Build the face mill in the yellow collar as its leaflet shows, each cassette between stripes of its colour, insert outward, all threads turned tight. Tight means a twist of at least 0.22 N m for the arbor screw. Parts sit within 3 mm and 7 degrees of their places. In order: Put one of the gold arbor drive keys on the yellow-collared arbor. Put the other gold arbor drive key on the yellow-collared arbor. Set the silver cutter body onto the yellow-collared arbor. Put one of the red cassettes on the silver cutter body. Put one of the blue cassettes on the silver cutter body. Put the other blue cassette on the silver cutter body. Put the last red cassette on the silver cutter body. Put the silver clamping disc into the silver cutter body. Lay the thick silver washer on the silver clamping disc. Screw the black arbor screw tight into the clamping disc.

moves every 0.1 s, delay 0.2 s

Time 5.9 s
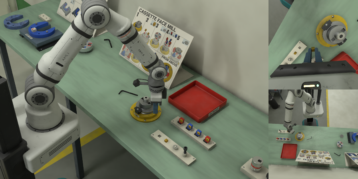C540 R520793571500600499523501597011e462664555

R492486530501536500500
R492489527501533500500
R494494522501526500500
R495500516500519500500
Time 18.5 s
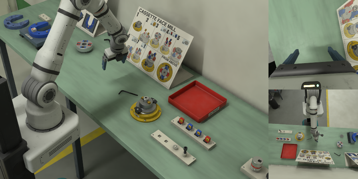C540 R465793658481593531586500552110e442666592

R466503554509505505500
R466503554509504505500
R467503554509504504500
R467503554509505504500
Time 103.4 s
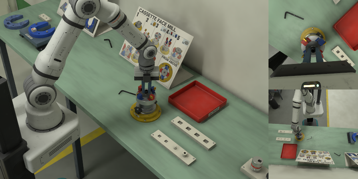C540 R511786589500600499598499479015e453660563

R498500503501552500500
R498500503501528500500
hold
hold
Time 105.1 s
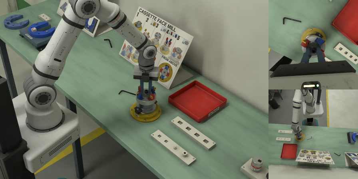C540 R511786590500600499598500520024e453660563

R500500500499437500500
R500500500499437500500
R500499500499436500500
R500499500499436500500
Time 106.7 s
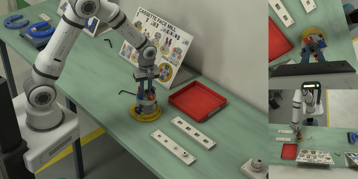C540 R511786590500600500413500450024e453660563

R500500500499436500500
R500500500499436500500
R500500500500450500476
R500500500500474500500
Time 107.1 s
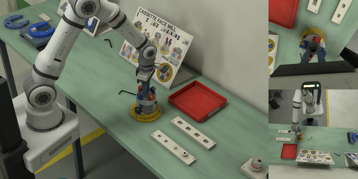C540 R511786590500600499484499401024e453660563

R500499499500492500500
hold
hold
hold
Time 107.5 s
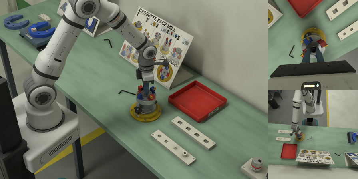C540 R511786589500600499519499402015e453660563

R499499502501514500500
R499499502501538500500
R499500502501556500500
R499500501501563500500
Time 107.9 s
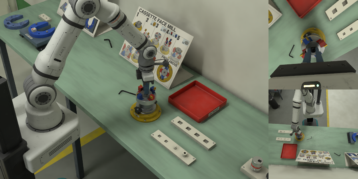C540 R511786590500600499497499400015e453660563

R499500501501565500500
R499500501501565500500
R499500500501565500500
R499500500501565500500
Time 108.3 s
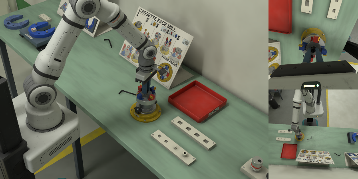C540 R511786590500600499428499430015e453660563

R498500500501565500500
R498500500501565500500
R498500500501565500500
R497500500501565500500
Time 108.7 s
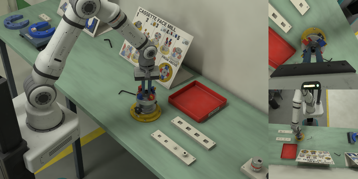C540 R512786590500600500403500523015e453660563

R497500500501564500500
R497500500501564501500
R496500500501565501500
R496500501502565501500
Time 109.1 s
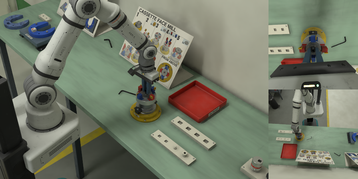C540 R512786590501600499456501590015e453660563

R496500501502565501500
R496500502502565501500
R496500502501565501500
R496500502501565501500
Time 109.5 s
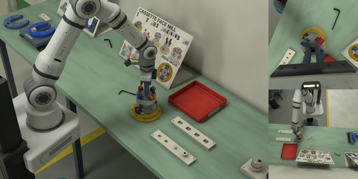C540 R512786589501600499543500590015e453660563

R496500502502565500500
R497500503502565500500
R497500503502565500500
R497500503502565500500
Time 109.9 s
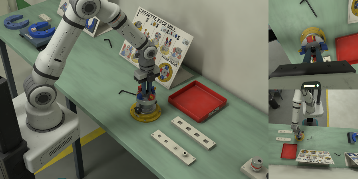C540 R512786589501600499597500523015e453660563

R498500503502565500500
R498500503502565500500
R498500503502551500500
R499500503501528500500
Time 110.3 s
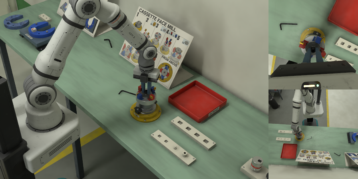C540 R511786589500600499585499447015e453660563

hold
hold
hold
R499500502501500500510
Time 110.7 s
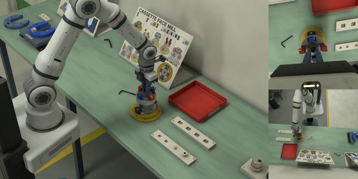C540 R511786589500600499562499421015e453660563

R499500502501500500509
hold
hold
R500499500500487501500
R500499500500463501500
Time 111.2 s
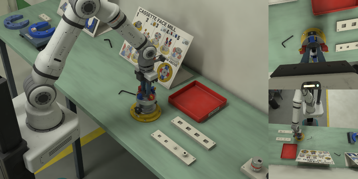C540 R511787590500600500562500421024e453660563

R500500500499445500500
R500500500499438500500
R499500500499436500500
R500500500500436500500
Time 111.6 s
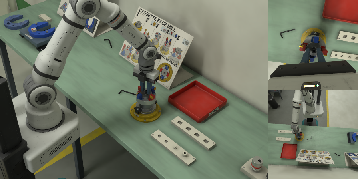C540 R511786590500600499597500475024e453660564

R500500500500436500500
R500499500499436500500
R500499500499436500500
R500500500499437500500
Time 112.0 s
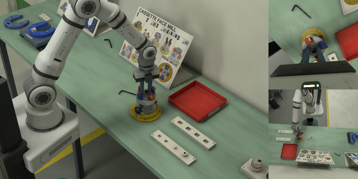C540 R511786590500600500586500551024e453660563

R500500499499437501500
R500500500499436501500
R500500500499436500500
R500500500499436500500
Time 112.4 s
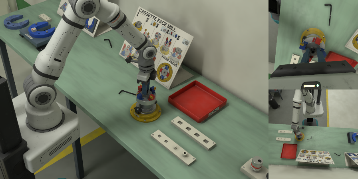C540 R511786590500600500515500599024e453660563

R499500500499436500500
R500500500500436500500
R500500500500437500500
R500499500499437500500
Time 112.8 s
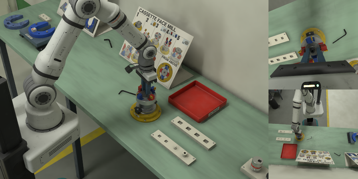C540 R511787590500600500424500565024e453660563

R500499500499436500500
R500500500499436500500
R500500499499436500500
R500500500499436500500
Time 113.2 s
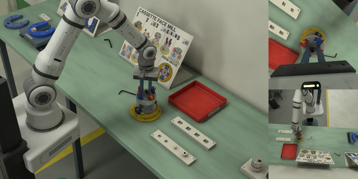C540 R511786590500600500400500493024e453660563

R500500500499437500500
R500500500499437500500
R500500500499436500500
R500499500500436500500
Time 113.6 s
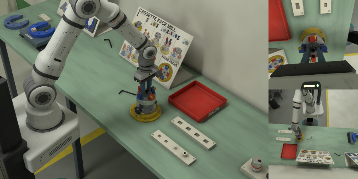C540 R511786590500600500452500412024e453660563

R500499500500450500476
R500500499500474500500
R500500500500492500500
hold
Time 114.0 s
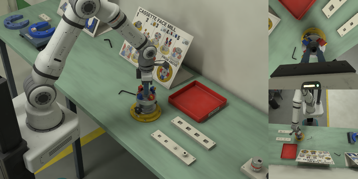C540 R511786590500600500516500401019e453660563

hold
hold
R499500502500514500500
R499500502501537500500
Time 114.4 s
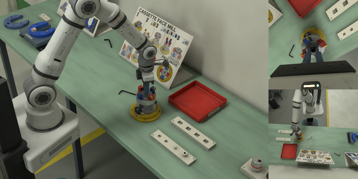C540 R511786589500600500518500402015e453660563

R499500502501556500500
R499500501501564500500
R499500501501565500500
R499500501501565500500
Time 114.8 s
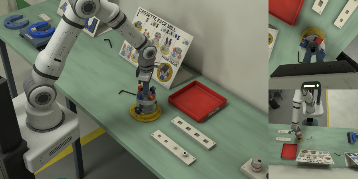C540 R511786590500600499446500416015e453660563

R499500500501565500500
R499500500501565500500
R499500500501565500500
R498500500501565500500
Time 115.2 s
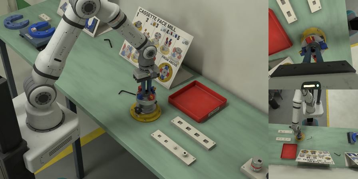C540 R511786590500600499402500478015e453660563

R498500499501565500500
R497500500501565500500
R497500500501565501500
R496500500501565501500
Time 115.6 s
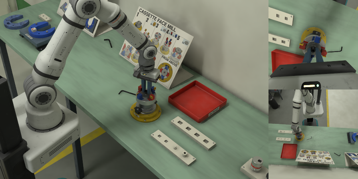C540 R512786590501600499429501571015e453660563

R496500500502565501500
R496500501502565501500
R496500501502565501500
R496500502501565501500
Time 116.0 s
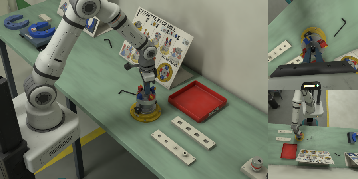C540 R512787589501600500511500599015e453660563

R496500502501565501500
R496500502502565501500
R496500503502565500500
R497500503502565500500
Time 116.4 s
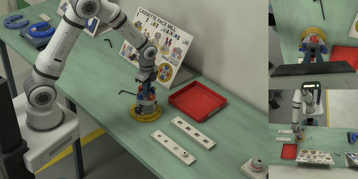C540 R512787589500600499584500554015e453660563

R497500503502565500500
R497500503502565500500
R498500503502565500500
R498500503502565500500
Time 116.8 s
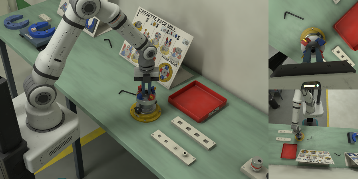C540 R511787589500600499595499468015e453660563

R498500503502552500500
R498500503501528500500
hold
hold
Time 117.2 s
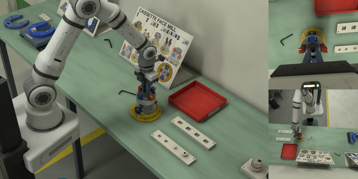C540 R511787589500600499563499422015e453660563

hold
R499500502501501501510
R499500502501501501509
hold
hold
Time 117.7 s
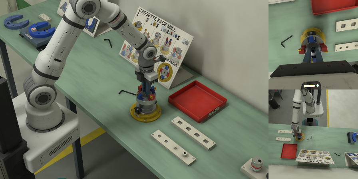C540 R511787589500600499562500421017e453660563

R500500500500487500500
R500500500500463500500
R500500500499445500500
R500499500499438500500
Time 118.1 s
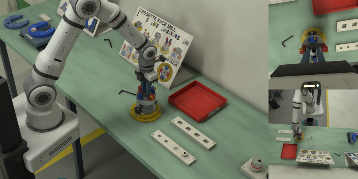C540 R511787590500600500577500437024e453660564

R500499500499436500500
R500499500500436500500
R500500500500436500500
R500500500499437500500
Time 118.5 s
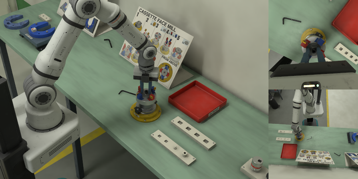C540 R511787590500600499600500508024e453660563

R499500500499437500500
R499500500499436501500
R500499499499436501500
R501499500499436500500
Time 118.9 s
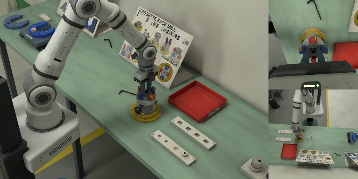C540 R511787590500600500546500589024e453660563

R500500500500450500500
R499500500500473500500
hold
hold
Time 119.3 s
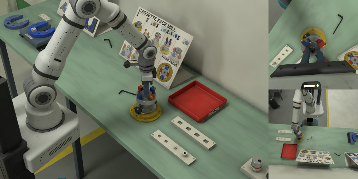C540 R511787590500600500481500598024e453660563

hold
R501500500500476500500
R501500500499451500500
R500500500499437500500
